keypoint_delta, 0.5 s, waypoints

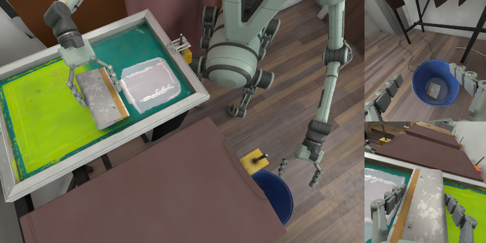R -248 528 293, 40 55 -73, -86 -4 -50, 97. L 473 849 67, -24 57 -79, -95 1 30, 116. Camera 1332, 0 93 37, 100 0 0

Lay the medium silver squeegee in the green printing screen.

R492536508491500494507500504 L500500500
